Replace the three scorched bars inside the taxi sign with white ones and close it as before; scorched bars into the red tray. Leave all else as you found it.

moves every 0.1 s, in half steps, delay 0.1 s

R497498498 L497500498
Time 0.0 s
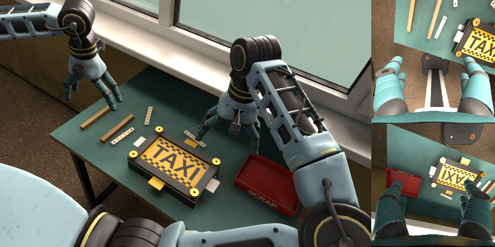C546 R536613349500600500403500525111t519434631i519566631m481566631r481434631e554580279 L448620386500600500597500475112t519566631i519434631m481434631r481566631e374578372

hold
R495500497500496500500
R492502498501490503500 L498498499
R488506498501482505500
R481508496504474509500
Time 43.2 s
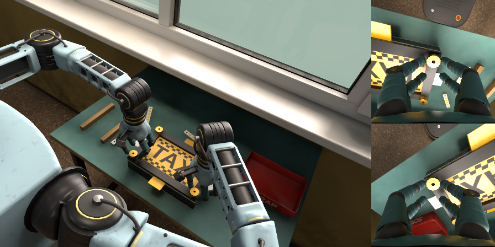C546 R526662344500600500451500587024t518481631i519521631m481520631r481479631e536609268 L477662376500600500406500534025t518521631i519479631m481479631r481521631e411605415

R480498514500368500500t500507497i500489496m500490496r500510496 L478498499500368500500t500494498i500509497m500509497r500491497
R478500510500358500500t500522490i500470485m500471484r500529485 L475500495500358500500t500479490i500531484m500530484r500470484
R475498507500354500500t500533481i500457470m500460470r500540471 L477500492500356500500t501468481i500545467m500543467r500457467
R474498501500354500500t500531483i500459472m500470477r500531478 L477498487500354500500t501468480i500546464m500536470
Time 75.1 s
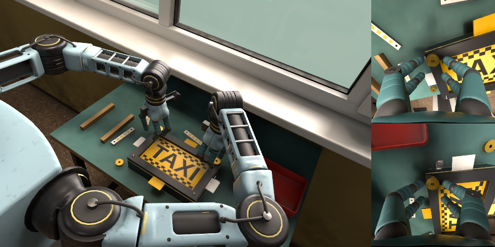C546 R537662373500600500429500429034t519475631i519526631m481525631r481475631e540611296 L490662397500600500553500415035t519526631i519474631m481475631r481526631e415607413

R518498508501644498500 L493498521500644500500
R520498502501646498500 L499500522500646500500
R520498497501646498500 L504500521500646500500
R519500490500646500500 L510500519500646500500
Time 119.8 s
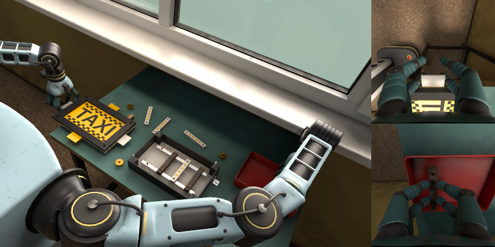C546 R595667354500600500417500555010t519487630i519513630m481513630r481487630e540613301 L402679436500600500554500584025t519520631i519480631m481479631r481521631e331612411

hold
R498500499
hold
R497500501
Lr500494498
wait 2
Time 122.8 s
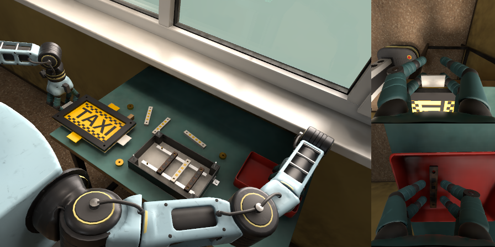C546 R595673355500600500417500555026t519479631i519521631m481522632r481479631e539616302 L402679436500600500554500584025t519520631i519480631m481480631r481521631e331612411

R463416504
R433438513
R403466516 Lr500494499
R384484522
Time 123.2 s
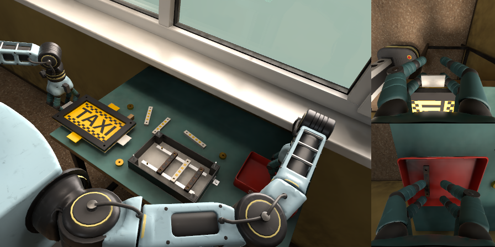C546 R587660357501600500417501555026t519479631i519521631m481521632r481478631e540612297 L402679436500600500554500584025t519520631i519480631m481480631r481521631e331612411

R374494523
R372496524 Lm500505499
R370496523
R369496524
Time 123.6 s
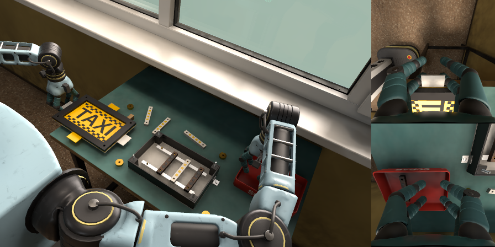C546 R566659361501600500417501555026t519479631i519521631m481521632r481479631e540613290 L402679436500600500554500584025t519520631i519480631m481479631r481521631e331612411

R369496524
R369498524
R371498525e501502523
R371498525501498503500
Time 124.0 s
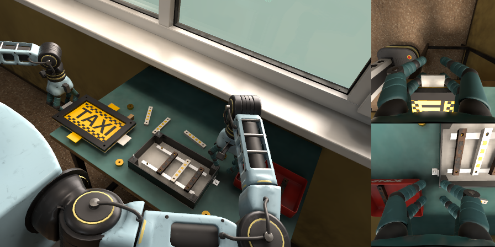C546 R543658366501600500417501555026t519479631i519521631m481521632r481479631e540614289 L402679436500600500554500584025t519520631i519480631m481479631r481520631e331612411

R371496525
R369496524
R372498524 Lr500495499
R376498524
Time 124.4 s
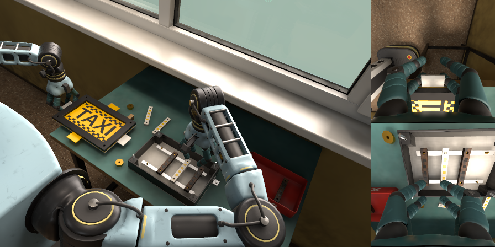C546 R521658370501600500416501555026t519479631i519521631m481521632r481479631e540614296 L402679436500600500554500584025t519520631i519480631m481479631r481520631e331612411

R394510520
R420530515
R452550507
R477562501
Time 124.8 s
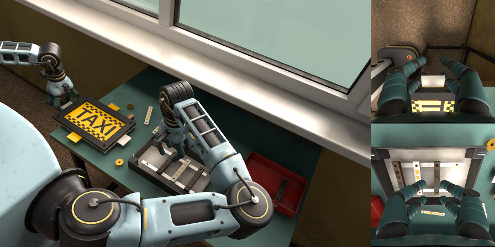C546 R504661374501600500416501555026t519479631i519521631m481521632r481479631e538617306 L402679436500600500554500584025t519520631i519480631m481479631r481521631e331612411

R491562500
R499560497
R501544498 Lr500494498
R499526497
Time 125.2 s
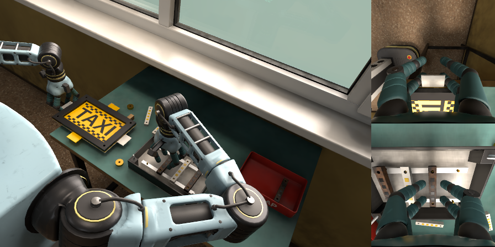C546 R502671374500600500416500555026t519479631i519521631m481521632r481479631e537621307 L402679436500600500554500584025t519520631i519480631m481479631r481521631e331612411

hold
Lr500495498
hold
R501498498
Rt500506500i500496501m500493500r500505500
Lr500495499
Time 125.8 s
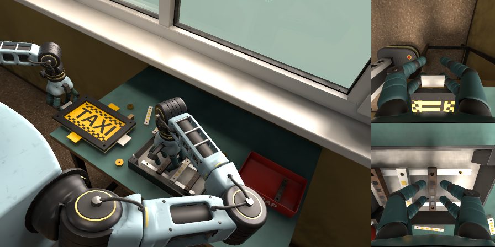C546 R502674374500600500416500555026t519479631i519521631m481521632r481479631e537622306 L402679436500600500554500584025t519520631i519480631m481479631r481520631e331612411

Rt500505500i500496501r500505500
Rt500502499i500498499m500497499r500502499
Rt500507498i500491497m500490496r500509497
Rt500501500i500497500m500499500r500502500
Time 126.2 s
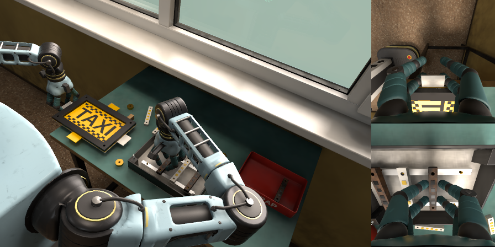C546 R502674374500600500416500555016t519485631i519517631m481515632r481484631e537622306 L402679436500600500554500584025t519520631i519480631m481479631r481521631e331612411

R499486497t500504499i500495499m500494498r500504499 Lm500506498
R499464497t500508497i500489496m500487495r500511496
R504438498t500511495i500486494m500483493r500515494
R509420496t500507497i500490496m500488495r500511496e506462506
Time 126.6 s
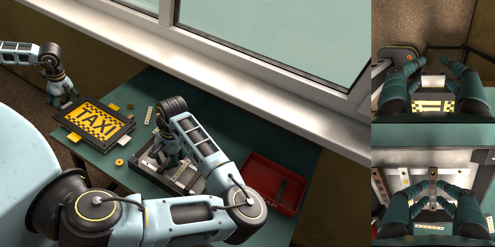C546 R502671374500600500416500555012t519486631i519514631m481513631r481485631e537622306 L402679436500600500554500584025t519520631i519480631m481480631r481521631e331612411

R529424493t500505498i500493497m500491497r500508497 Lm500505499
R560448488m500492497r500507497
R590474484r500508497
R612490481i500492497m500490496r500509497
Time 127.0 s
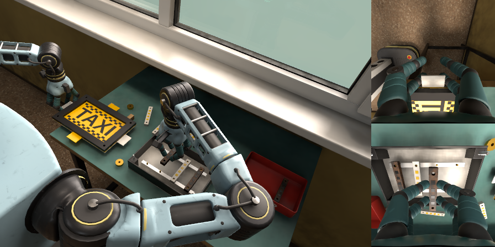C546 R506659373500600500416500555011t519486631i519514631m481513631r481485631e539616305 L402679436500600500554500584025t519520631i519480631m481480631r481521631e331612411

R623498478t500506497i500490496m500489495r500510496 Lr500495499
R628502476
R628502476t500507498r500511496
R628502476t500510497i500485494m500484493r500516494
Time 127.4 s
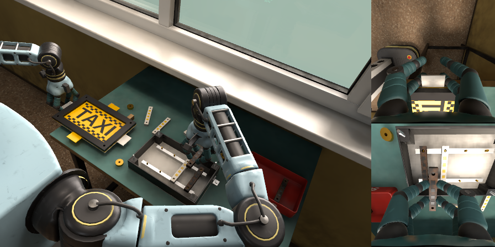C546 R527658370499600500416499555011t519486630i519514630m481513631r481485630e540614295 L402679436500600500554500584025t519520631i519480631m481480631r481521631e331612411

R628502476501502498500t500514494i500480490m500479489r500521490
R628502476t500513494i500481491m500480490r500520491
R628502476t500510496i500484493m500483492r500516493
R630502477t500509496i500485493m500484493r500515493
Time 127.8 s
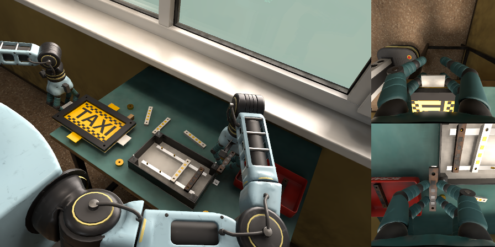C546 R550659367499600500417499555010t519487630i519514630m481513631r481486630e540613291 L402679436500600500554500584025t519520631i519480631m481480631r481521631e331612411

R627504478t500509497i500486494m500485494r500514494
R626504477 Lm500505499
R610508480
R588518483 Lr500494499
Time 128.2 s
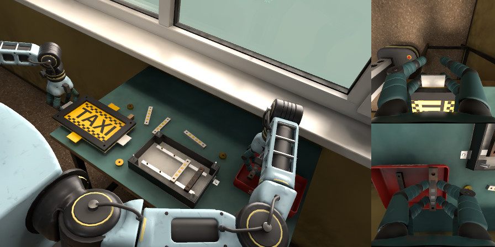C546 R573659363498600501417498555010t519487630i519514630m481513631r481486630e540613294 L402679436500600500554500584025t519520631i519480631m481480631r481521631e331612411

R559530490t500508497i500488495m500486494r500513495
R531542494t500507497i500489496m500488495r500512495
R511538497i500490496r500511495
R501524498t500506498m500489496r500510496
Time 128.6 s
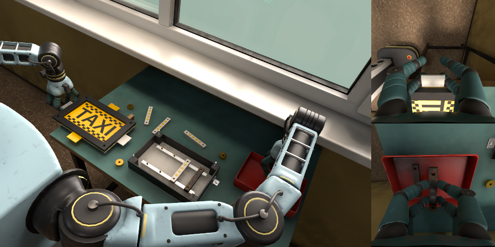C546 R585664361499600501417499555011t519487631i519514630m481513631r481486630e540614299 L402679436500600500554500584025t519520631i519480631m481479631r481520631e331612411

Rr500511496
Rt500508497i500488495m500487495r500513495
Lr500495498
Rt500507497r500512495
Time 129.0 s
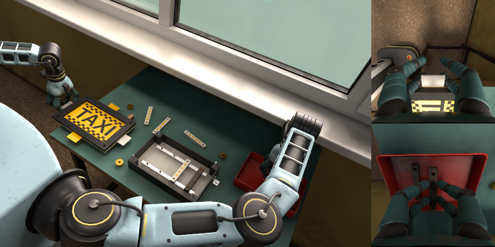C546 R585667361500600501417500555011t519487631i519514630m481513631r481486630e540615299 L402679436500600500554500584025t519520631i519480631m481479631r481520631e331612411

R498506499i500489495m500488495
R498520499
R498536499498500499500t500508497i500487495m500486494r500513495
R498544499t500509497i500485494m500484493r500515494
R498544499t500510496i500484493m500483492r500516493
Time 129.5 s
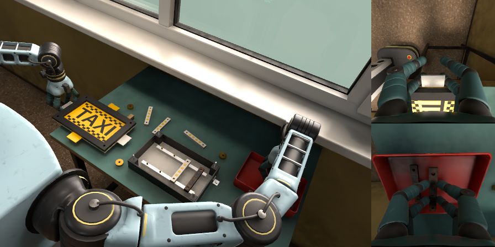C546 R585670361500600500417500555011t519487630i519514630m481513631r481486630e540616299 L402679436500600500554500584025t519520631i519480631m481479631r481520631e331612411

R498534499
R497522498i500485494m500484493
hold
hold
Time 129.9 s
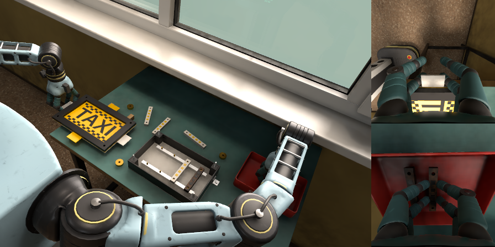C546 R585677361500600499417500555010t519487630i519514630m481513631r481486630e539618300 L402679436500600500554500584025t519520631i519480631m481479631r481520631e331612411

hold
Rt500505498i500492497m500492497r500508497 Lm500506498r500495499
Rt500501500i500500499m500499500r500500499
Rt500498500i500502500m500502500r500498500
Rt500496500i500504500m500504500r500496500
Rt500494500i500506500m500508500r500495500
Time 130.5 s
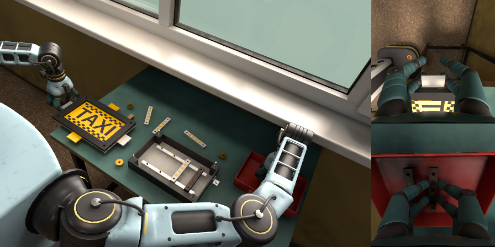C546 R585677361500600500417500555013t519485631i519515630m481514631r481484630e539618300 L402679436500600500554500584025t519520631i519480631m481480631r481521631e331612411

Rt500494501i500506501r500495501 Lm500505499
Ri500503501m500506500r500497501
Rm500504500
R499484497m500502500
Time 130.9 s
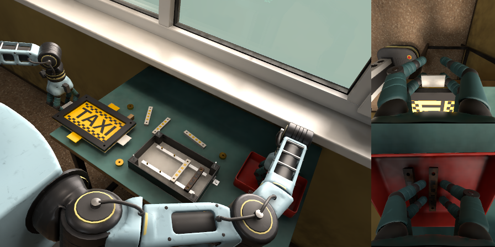C546 R585677361500600500417500555025t519479631i519521631m481521631r481479631e539618300 L402679436500600500554500584025t519520631i519480631m481480631r481521631e331612411

R499456497m500499500
R494428499m500499500
R485408498
R462414499
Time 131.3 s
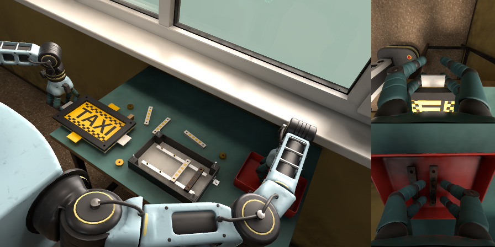C546 R585671361500600500417500555026t519478631i519521631m481522631r481478631e540616299 L402679436500600500554500584025t519520631i519480631m481480631r481521631e331612411

R430440497e505476464
R399466495i500501500e503488451
R379484494
R370492495
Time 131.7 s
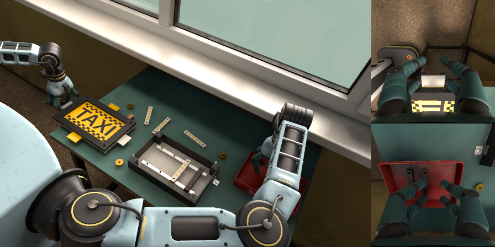C546 R575659361501600500417501555026t519478631i519521631m481522631r481478631e540612293 L402679436500600500554500584025t519520631i519480631m481480631r481521631e331612411

R367494496 Lm500505498
R367496496
R365496495
R367498496 Lm500504499
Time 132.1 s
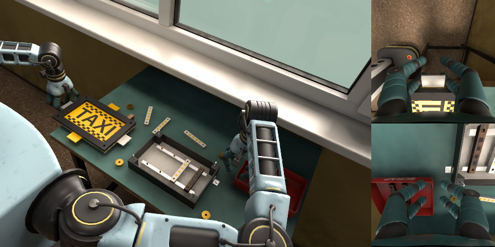C546 R552658361502600500417502555027t519478631i519522631m481522631r481478631e540612285 L402679436500600500554500584025t519520631i519480631m481480631r481521631e331612411

R371498496
R390510495
R417528496
R449548496 Lr500494498
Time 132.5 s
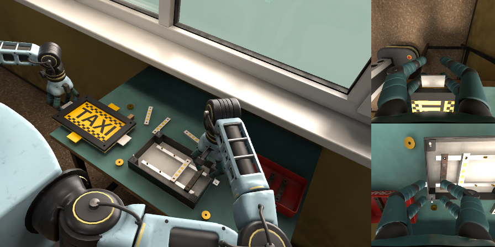C546 R530658360502600500417501555027t519478631i519522631m481522631r481478631e540613285 L402679436500600500554500584025t519520631i519480631m481479631r481521631e331612411

R473562499
R490564497
R497560498
R498546496 Lm500504500r500495499
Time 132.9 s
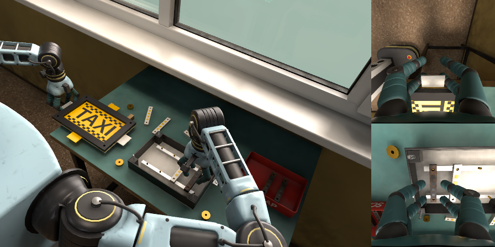C546 R524668360501600499417501555027t519478631i519522631m481522631r481478631e540616286 L402679436500600500554500584025t519520631i519480631m481479631r481520631e331612411

hold
R499508497
Lm500505499
hold
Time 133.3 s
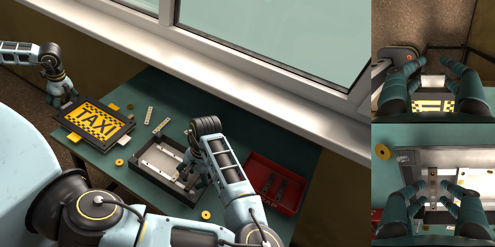C546 R524674360500600500417500555027t519478631i519522631m481522631r481478631e539618285 L402679436500600500554500584025t519520631i519480631m481479632r481520631e331612411

Lr500495499
Lm500506498
hold
R501498498
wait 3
Rt500506500i500495500m500495500r500506500
hold
Rt500506500i500495500m500495500r500506500
Rt500502500i500499500m500499500r500502500
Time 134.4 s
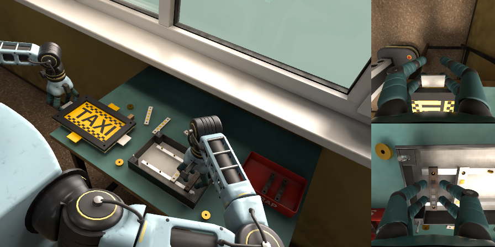C546 R524674360500600500417500555020t519483632i519519631m481519631r481482631e539618285 L402679436500600500554500584025t519520631i519480631m481480631r481521631e331612411

Rt500508497i500489496m500489496r500512496
Rt500501500i500497500m500497500r500501500 Lr500495498
R499486497
R499462497
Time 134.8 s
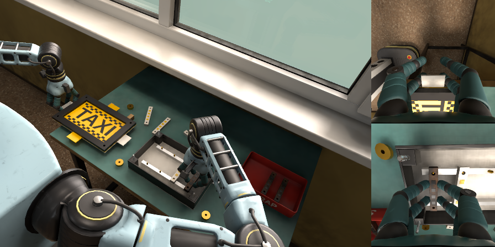C546 R524674360500600500417500555012t519486631i519515631m481515630r481486631e539618285 L402679436500600500554500584025t519520631i519480631m481480631r481521631e331612411

R503436499i500498500e503478502
R509420500m500498500e504472505 Lm500504498
R533426503t499501499m500498500r500501499
R565450507i500497499 Lr500495499
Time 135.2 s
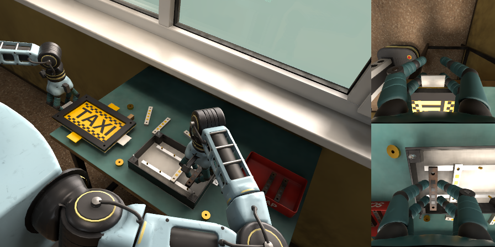C546 R525664360500600500417500555014t519485632i519515632m481515631r481485632e540615285 L402679436500600500554500584025t519520631i519480631m481480631r481521631e331612411

R597476511r500502499
R618494514m500498499 Lm500504499
R629502516
R631504517501500498500m500497499
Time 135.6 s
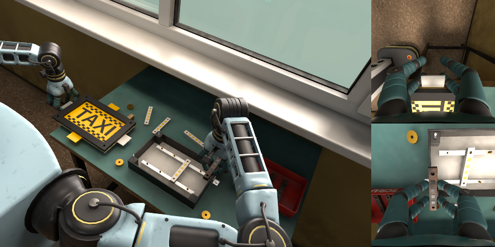C546 R539658362499600500417500555013t518485631i519515631m481515632r481485631e540613286 L402679436500600500554500584025t519520631i519480631m481479630r481520631e331612411

R632504515t501502499
R632504515r500503499 Lm500505500
R618510514i500497499
R595518510
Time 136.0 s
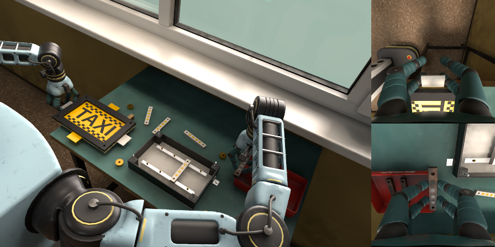C546 R562659365498600500417499555013t519485631i519515631m481514631r481485631e540613293 L402679436500600500554500584025t519520631i519480631m481479631r481520631e331612411

R563532506t500502500
R534542501r500503500
R512540500
R503526499r500504500
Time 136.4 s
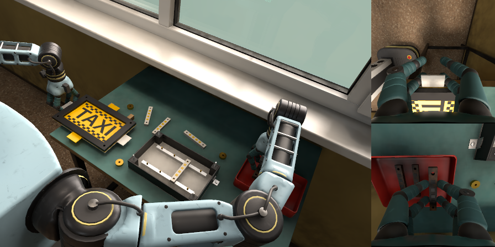C546 R576664367499600500417499555013t519485631i519515631m481515631r481485631e540614300 L402679436500600500554500584025t519520631i519480631m481479632r481521631e331612411

Rm500497499r500504499
Rt500503499
Ri500496499 Lr500495499
Lm500505498
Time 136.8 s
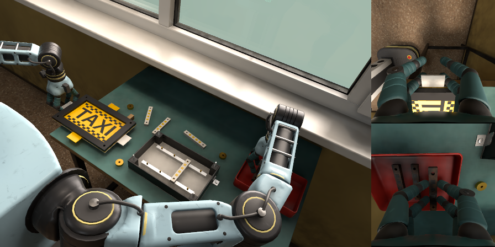C546 R576667367500600500417500555013t519485631i519515631m481515631r481485632e540615300 L402679436500600500554500584025t519520631i519480631m481479632r481521631e331612411

R499506497
R499522497t499502499r500504498 Lr500495499
R499536497
R498546499
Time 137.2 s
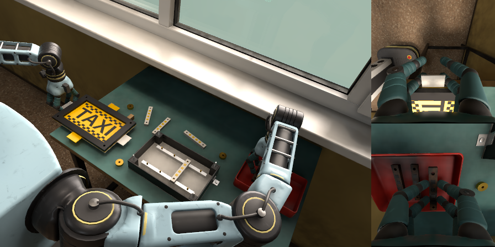C546 R576668367500600500417500555012t519486631i519515631m481515631r481486632e540615300 L402679436500600500554500584025t519520631i519480631m481480631r481521631e331612411

R498542499m500496498
R498534499
R499522497
Rt500503500 Lm500504499
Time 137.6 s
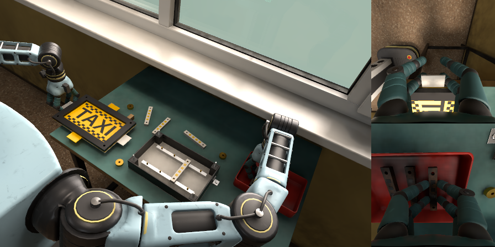C546 R576676367500600500417500555013t518485631i519515631m481515631r481486631e539618300 L402679436500600500554500584025t519520631i519480631m481480631r481521631e331612411

hold
Rt501503500i500496498
Rr500503499
Rm500495499
Rt500503499
Rt500494499i500504499m500504499r500495499
R498500499502500501500t500492499i500506499m500506499r500493499
